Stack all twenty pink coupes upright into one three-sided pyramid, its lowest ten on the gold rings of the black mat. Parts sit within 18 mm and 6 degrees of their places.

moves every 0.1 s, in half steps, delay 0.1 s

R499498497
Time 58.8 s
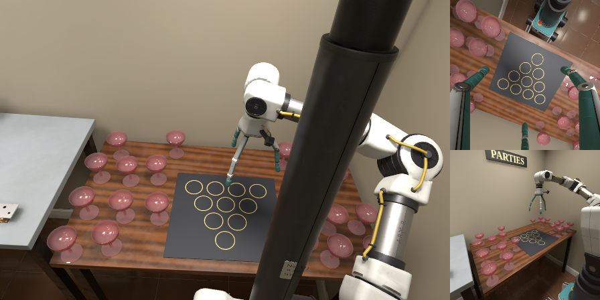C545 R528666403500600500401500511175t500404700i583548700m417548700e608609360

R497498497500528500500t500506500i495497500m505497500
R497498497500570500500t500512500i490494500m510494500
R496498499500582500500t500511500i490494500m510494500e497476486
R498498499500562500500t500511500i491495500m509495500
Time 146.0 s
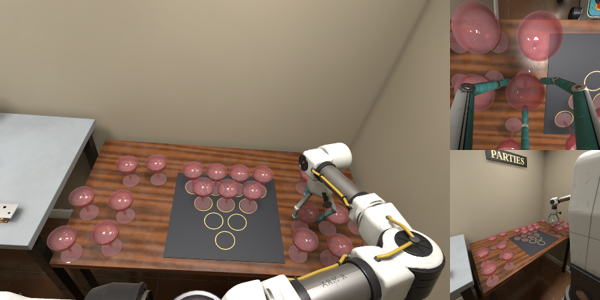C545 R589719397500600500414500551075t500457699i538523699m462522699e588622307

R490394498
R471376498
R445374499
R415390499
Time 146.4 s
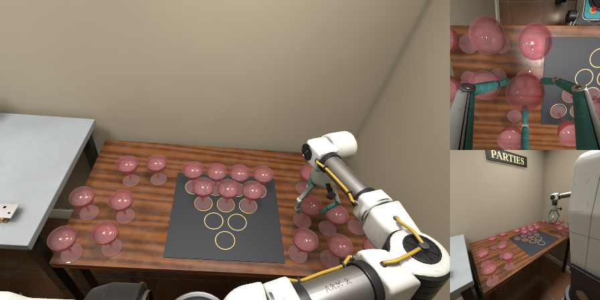C545 R587704397500600501414500551075t500457699i538523699m462522699e589619305

R389414502
R370438502
R359458502
R355472501e482468538
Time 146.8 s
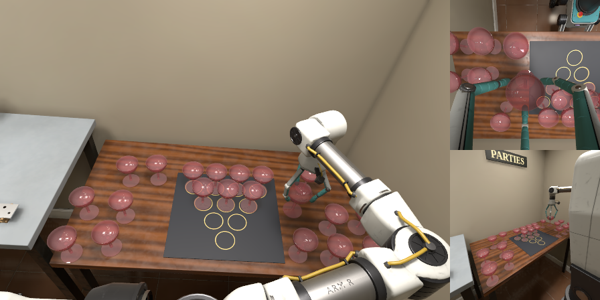C545 R570691398500600500414500551075t500457699i538523699m462522699e588616308

R353484500
R355490501
R358494500i496496500m505497500
R372496501
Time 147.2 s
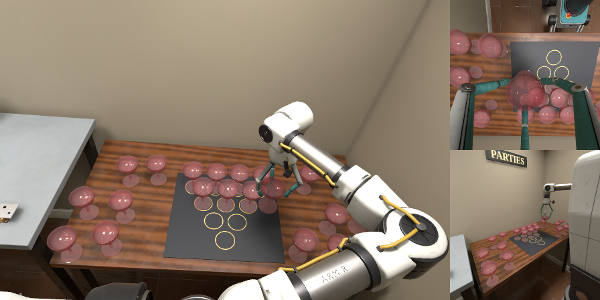C545 R547688398501600500414500551075t500457699i538523699m462522699e584612316

R398498499e479486541
R428498500
R456498499
R475498498
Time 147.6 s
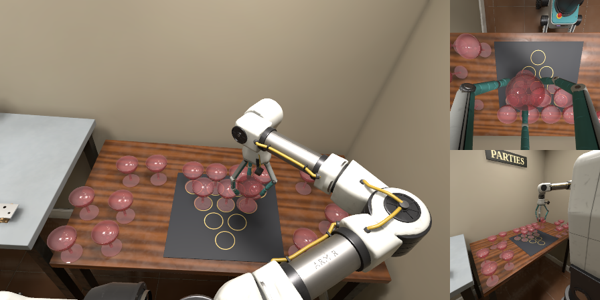C545 R531688399501600500414500551075t500457699i539522700m463522700e581609322

hold
hold
hold
hold
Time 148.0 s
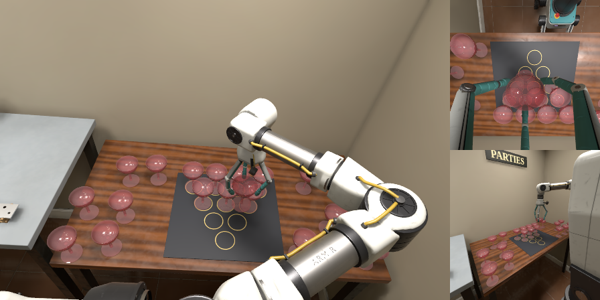C545 R529688399500600500414500551075t500457699i539522700m463522700e580609323

R499518497
R499544497
R499580497
R498604499e498534510
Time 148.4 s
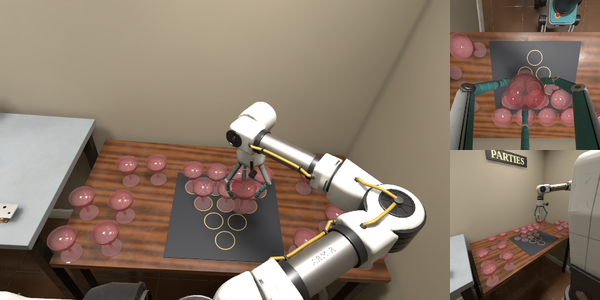C545 R529697399500600500414500551075t500457699i539522700m463522700e580611323

R496614499e498534512
R497610497i494497499m505497499
R497590497
R499568497
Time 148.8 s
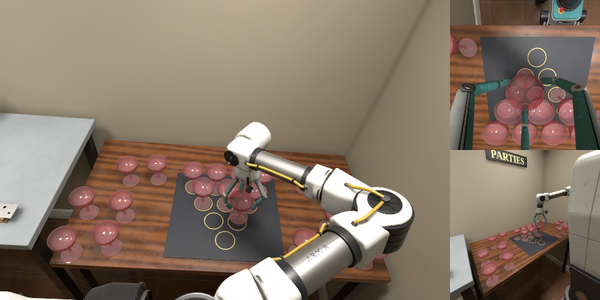C545 R529714399500600500414500551075t500457699i538522699m462522700e580617325

R499544497
R499524497
hold
hold
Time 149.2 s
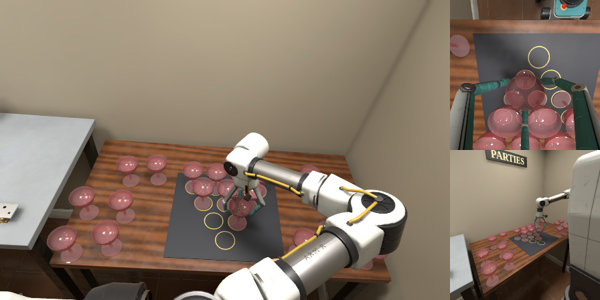C545 R529719399500600500414500551075t500457699i538522699m462522700e579619326

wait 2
R498500499t500502500i498498500m503498500
Rt500499500i500500501m500500501
Ri501501500m499501500
Rt500498500i501501500m498501500
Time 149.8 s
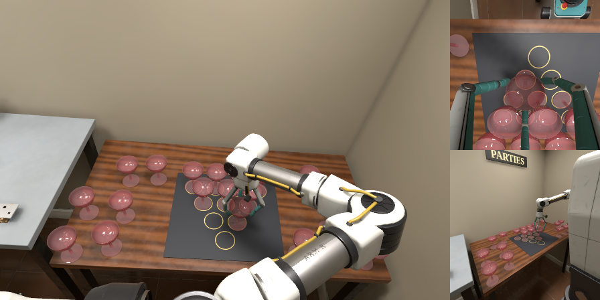C545 R529719399500600500414500551077t500455699i540523700m462522700e579619326

R497490497t500498500i502501499
R497482497t500497500i502501500m497501500
R497468497t500496500i503502500m496502500
R499454497
R506426494i502501500e511474481
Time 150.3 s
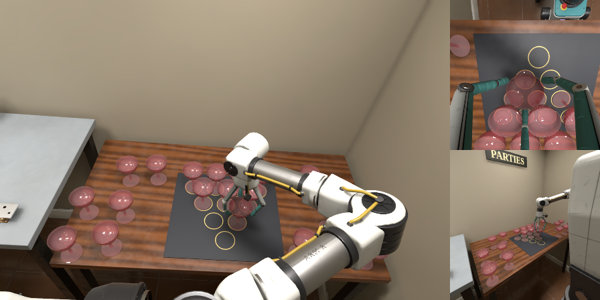C545 R529716399500600500414500551085t500451699i542524700m458524700e580618326

R522402487
R549402471
R576420453
R599454442
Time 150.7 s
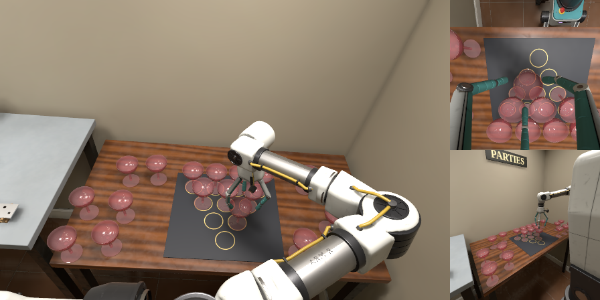C545 R535701395500600500414500551087t500450699i543525700m457525700e584615317

R612484436
R617508434
R617522434
R618532432
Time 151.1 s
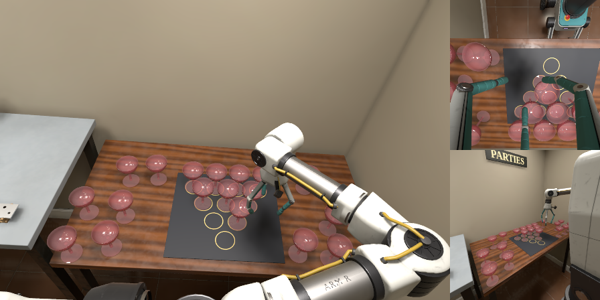C545 R552700387500600500414499551087t500450699i543525700m457525700e590619301

R615536433
R612534436
R605530440
R584524449
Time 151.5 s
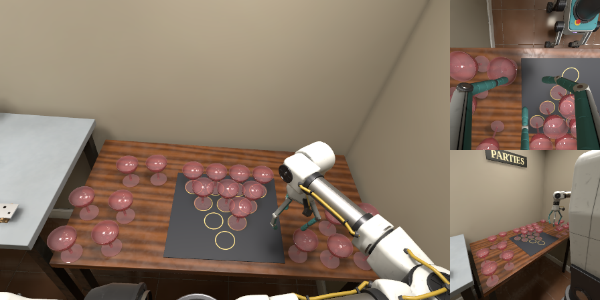C545 R571706377499600500414499551087t500450699i543525700m457525700e593624286

R565514462
R539506474
R523502485
hold
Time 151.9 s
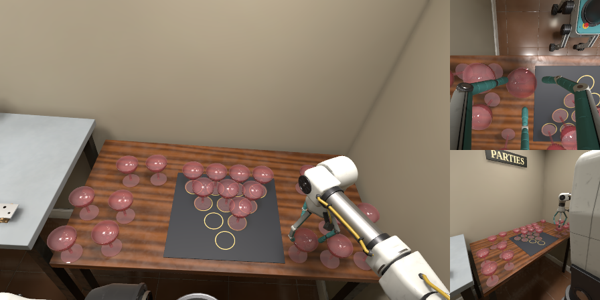C545 R581709371500600500414500551087t500450699i543525700m457525700e593625279

hold
hold
hold
R499518497
R499538497
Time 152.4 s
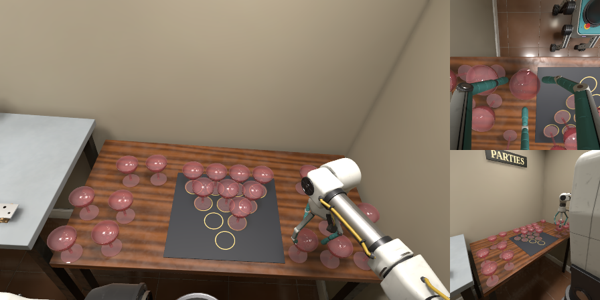C545 R582709370500600500414500551087t500450699i543525700m457525700e593625279

R499550497
R499550497
R497540497
R497526497
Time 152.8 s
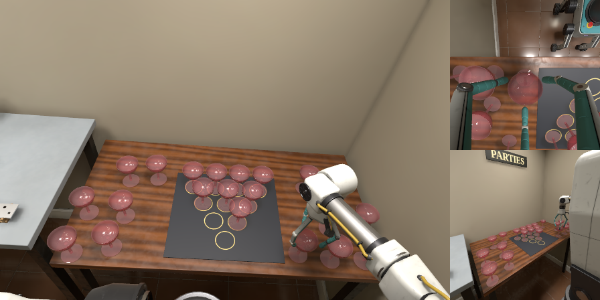C545 R582717370500600500414500551087t500450699i543525700m457525700e593625280

R499514497
hold
hold
R496498499
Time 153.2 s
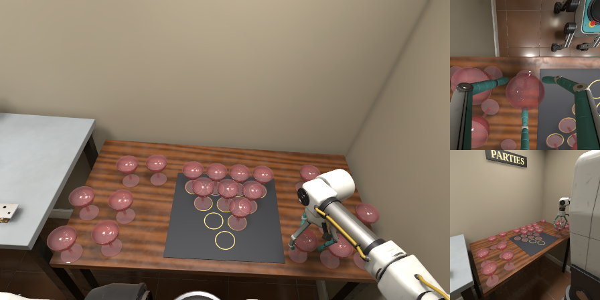C545 R583720370500600500414500551087t500450699i543525700m457525700e593626281

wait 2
Rt500505501i496498500m504498500
hold
Rt500505500i496498500m504498500
Rt500504500i496497500m504498500
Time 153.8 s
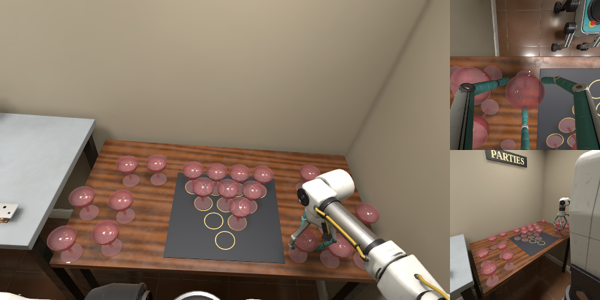C545 R582720370500600500414500551079t500455700i540523700m460523700e593626281

Rt500505499i495497499m506497499
Ri495497499m505497499
R496484499t500505499i494496499m505496499
R496460499
R482428504m505497499
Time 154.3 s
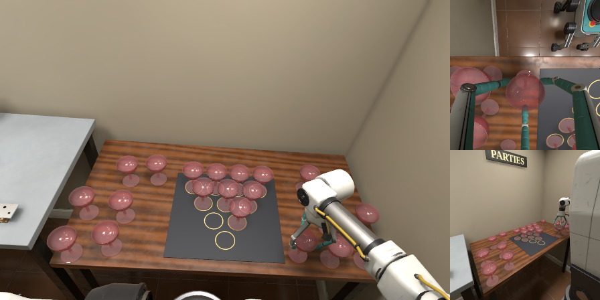C545 R582719370500600500414500551074t500458699i538522699m463521700e593626281

R459400513
R432388524
R407390533
R392400540
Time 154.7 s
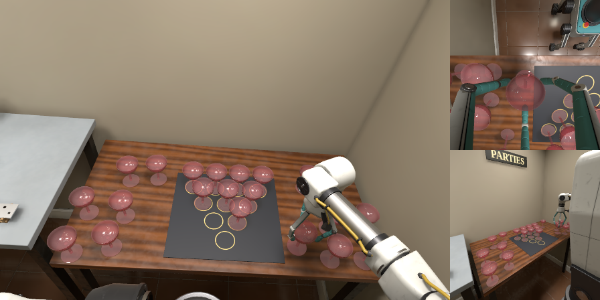C545 R576705373500600500414500551073t500458699i538522699m463522699e593624283

R381414542
R373426546
R369438546
R363450549
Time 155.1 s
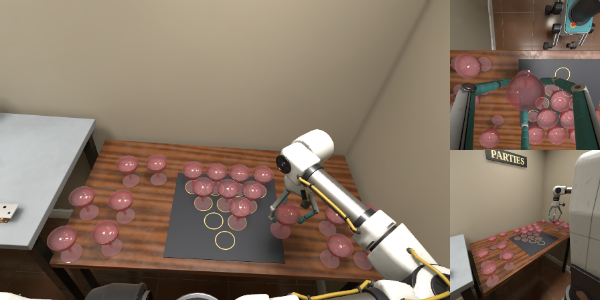C545 R557691380500600500414500551073t500458699i538522699m463522699e591620297

R359462549
R358472551
R356484550
R358494551e442432607
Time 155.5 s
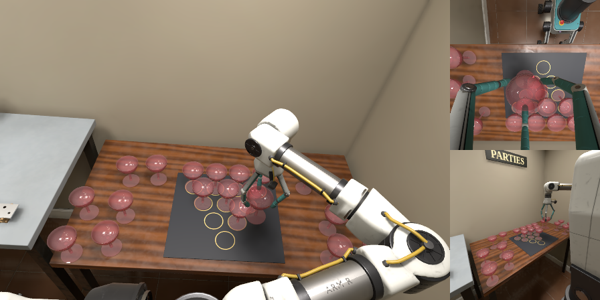C545 R535686388501600500414501551073t500458699i538522699m463522699e585616315

R361504550e438428601
R378508543
R401512532
R430512524
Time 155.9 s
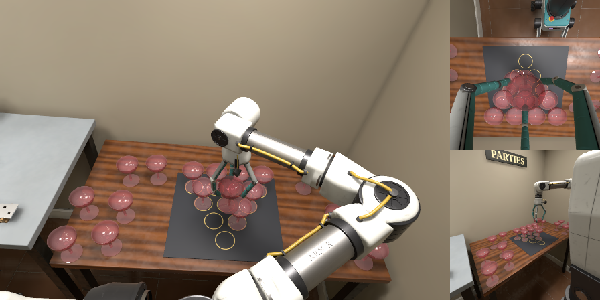C545 R512687397501600500414501551073t500458699i538522699m463522699e575607331

R455508513
hold
R489498500
hold
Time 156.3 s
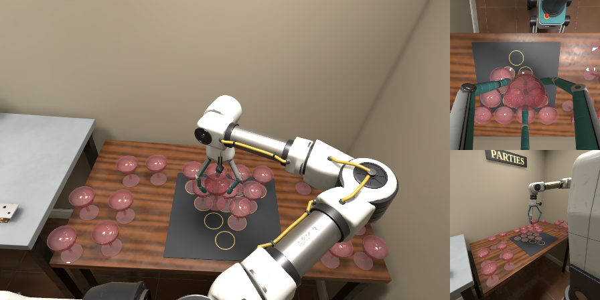C545 R506688399500600500414500551073t500458699i538522699m463522699e572606335

hold
R496518499
R496544499
R496580499e498534510
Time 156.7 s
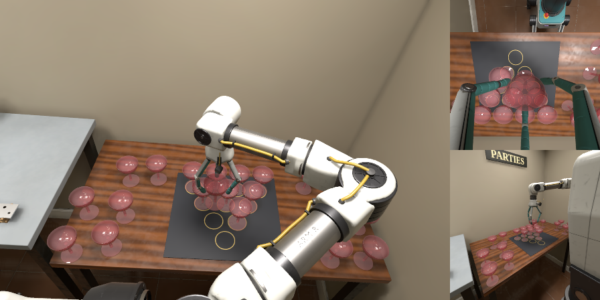C545 R506693399500600500414500551073t500458699i538522699m463522699e571608336

R496606499e500542511
R499616497e498544510
R499610496
R499590496
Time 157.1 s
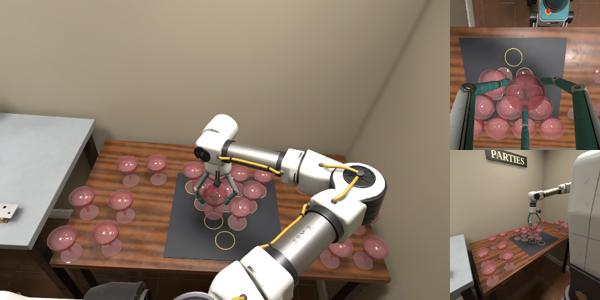C545 R506709399500600500414500551073t500458699i538522699m463522699e571614338

R497568497
R497544497
R497526497
hold
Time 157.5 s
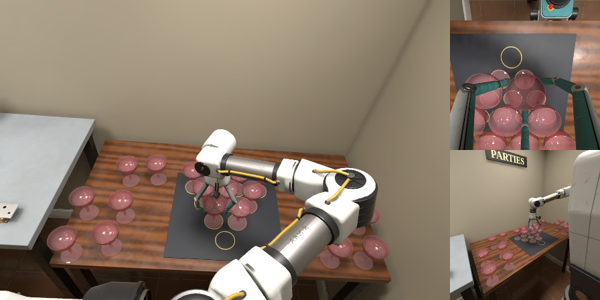C545 R506718399500600500414500551073t500458699i538522699m463522699e570618339

hold
hold
hold
R498498499t500503500i495498500m503497500
Rt500501500i498499500m501499500
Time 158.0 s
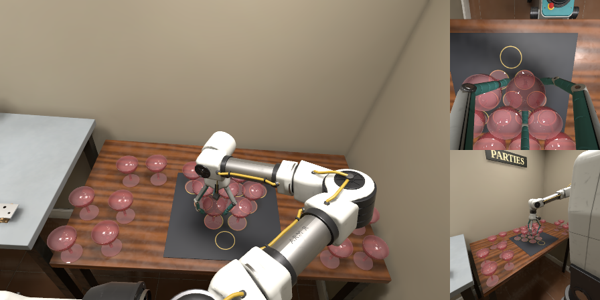C545 R506719399500600500414500551074t500458699i538522699m463522699e570619339

Rt500499500i501500500m500501500
Rt500499500m499501500
R497492497t500498500i502501500m498501500
R497482497t500498500i502501500m498501500
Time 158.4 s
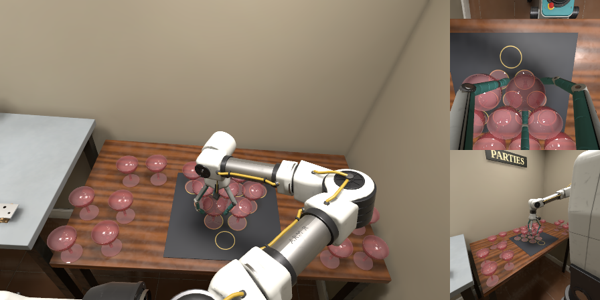C545 R506719399500600500414500551077t500456699i539523700m461522700e570619339

R499468497t500494500i505503500m495503500
R496454499i503502500
R488426498i502501500e501468496
R473402499e496456499
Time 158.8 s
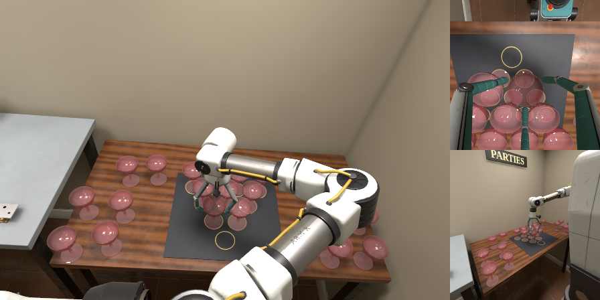C545 R506713399500600500414500551087t500450699i543525700m457525700e571616338

R443402499e479454518
R411418500e458460540
R385452501e438472561
R369482504e423484572
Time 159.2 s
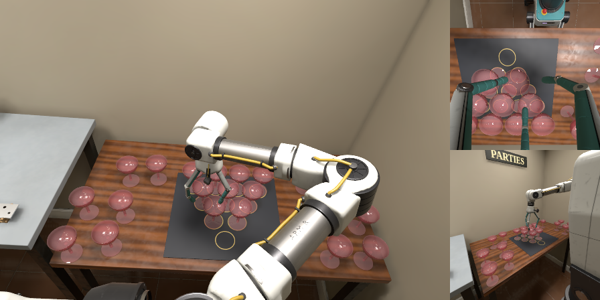C545 R492699399500600500414500551087t500450699i543525700m457525700e565609343

R363504502e419496573
R361518501e410504574
R360522500
R361526501
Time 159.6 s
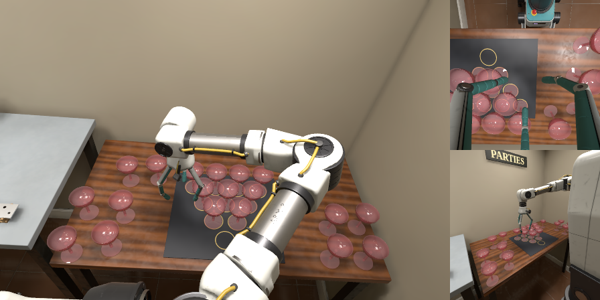C545 R473701400501600500414501551087t500450699i543525700m457525700e550608356

R361526501
R361526501e395516556
R360524500e386516552
R361522501e388516545
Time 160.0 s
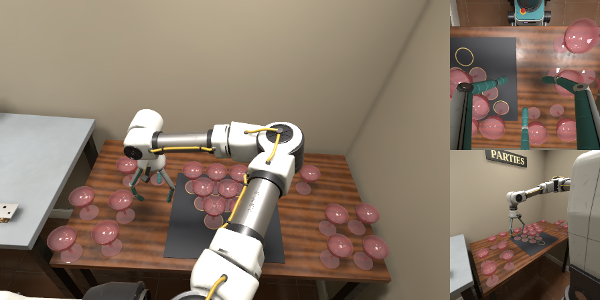C545 R451705400501600500414501551087t500450699i543525700m457525700e532611366

R364518500e388522538
R375514500e398518529
R396506499e412514521
R420502497e436510513
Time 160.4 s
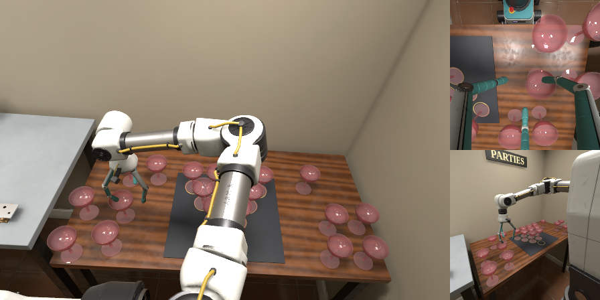C545 R430708401501600500414501551087t500450699i543525700m457525700e514613371

R449502499e457508508
R471500498
hold
R494498498
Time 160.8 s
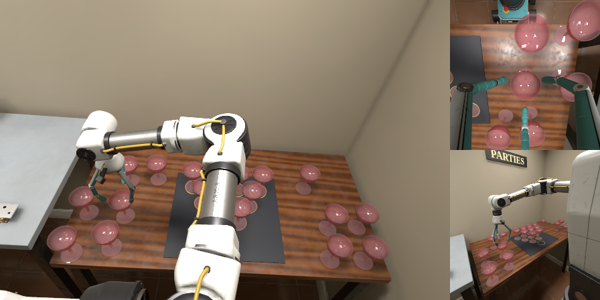C545 R424709401500600500414500551087t500450699i543525700m457525700e508614372

hold
hold
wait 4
R501520498
R501540498
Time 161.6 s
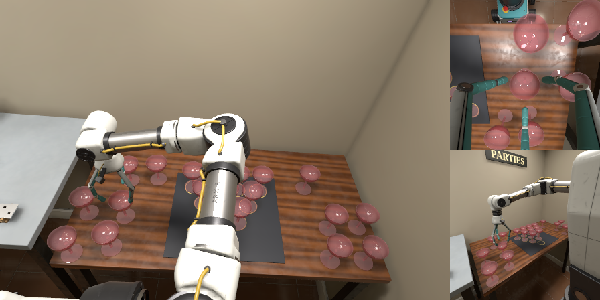C545 R424709401500600500414500551087t500450699i543525700m457525700e508614372

R501554498
R498552499
R497542497
R496528499
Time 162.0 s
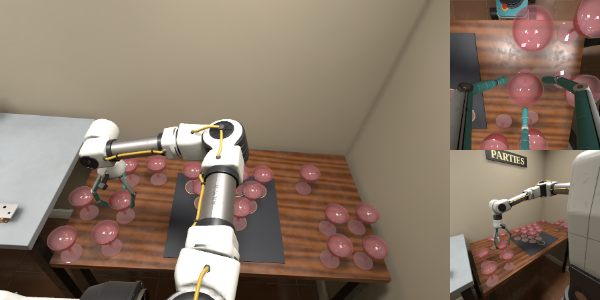C545 R424718401500600500414500551087t500450699i543525700m457525700e508620373

R499516497
hold
hold
hold
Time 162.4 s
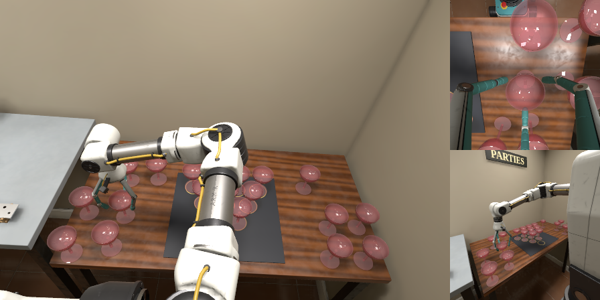C545 R424720401500600500414500551087t500450699i543525700m457525700e508621373

Rt500503500i498499500m502498500
Rt500505500i496498500m504497500
Rt500505500i496498500
Rt500505500i496498500m504498500
Rt500502500
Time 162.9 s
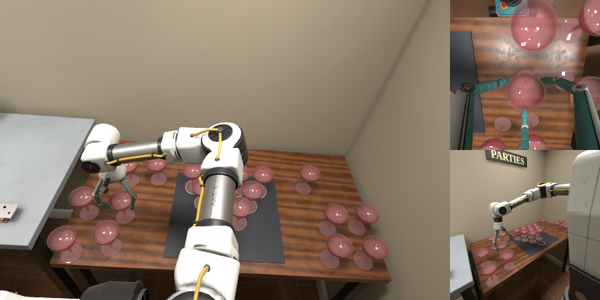C545 R424720401500600500414500551077t500456699i539523700m461522700e508621373

Rt500504499i494497499m506497499
R499494497
R508476496t500504499i494496499
R522454493t500504500e527468495
R550430486
R578416479
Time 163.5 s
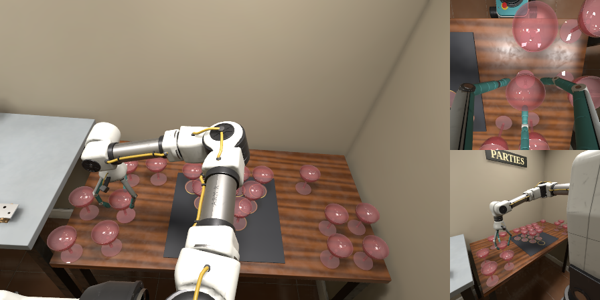C545 R426716400500600500414500551076t500457699i539522699m462522699e511617372

R601412475
R613416470
R620424467
R625430466e620460443
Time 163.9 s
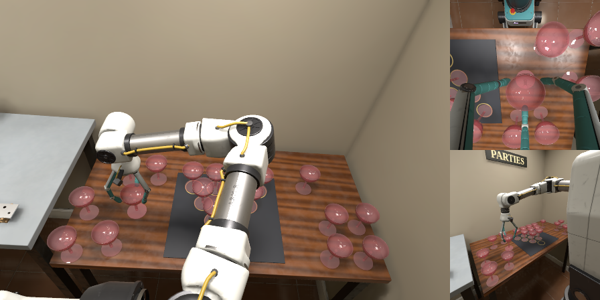C545 R442703397500600501414499551076t500457699i539522699m462522699e530609366

R629438466e619462435
R632446465e620470426
R634454463e618482419
R636460464e614492414
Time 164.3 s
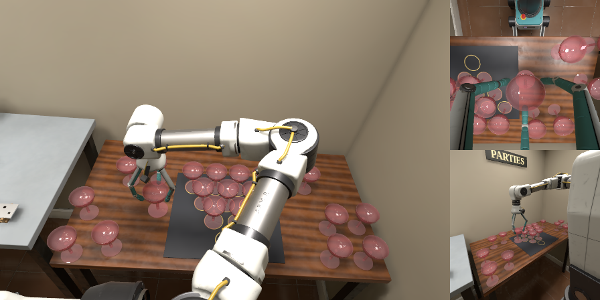C545 R466693391499600501414499551076t500457699i539522699m462522699e550604355

R636466464e612502407
R639474463e606508400
R639480463e603512392
R639486463
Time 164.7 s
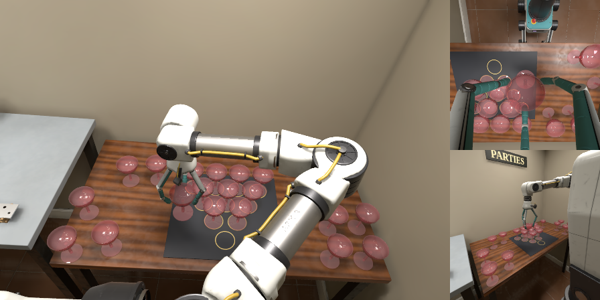C545 R486689386500600500414499551076t500457699i539522699m462522699e567604339

R636492464
R629498466
R608502471
R583504477
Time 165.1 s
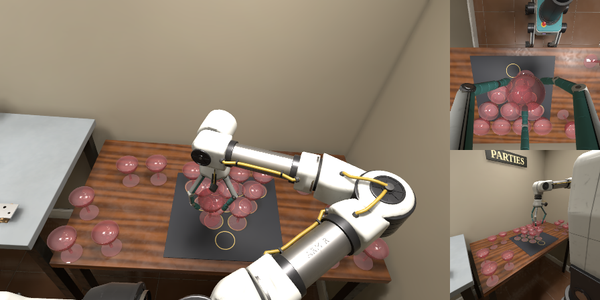C545 R510688381499600500414499551076t500457699i539522699m462522699e581609322

R552502485
R529502491
hold
R503498497
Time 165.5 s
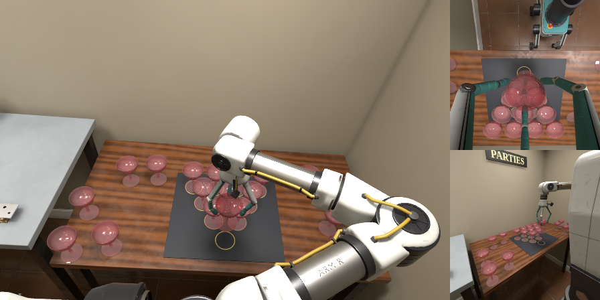C545 R517689379500600500414500551076t500457699i539522699m462522699e584611316

hold
hold
hold
R497518497
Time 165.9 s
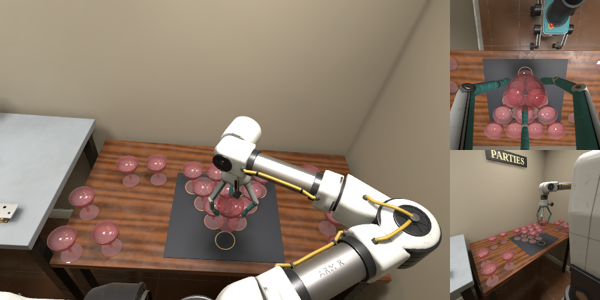C545 R518689379500600500414500551076t500457699i539522699m462522699e584611316

R497542497e503512497
R497580497e501520503
R498604499
R497616497
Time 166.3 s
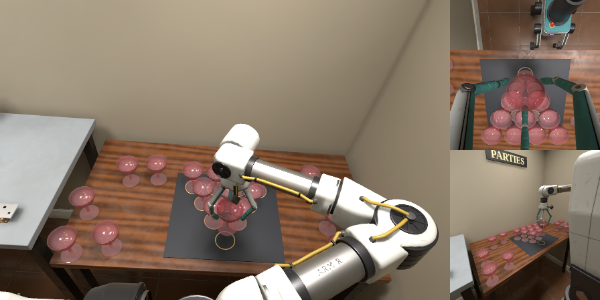C545 R518702379500600500414500551075t500457699i539522699m462522699e584614317

R499610497
R497590497
R497568497
R496544499
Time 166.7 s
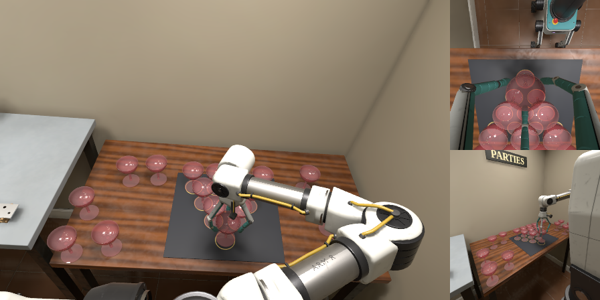C545 R517715379500600500414500551075t500457699i539522699m462522699e583620319

R498524499
R498510499
hold
hold
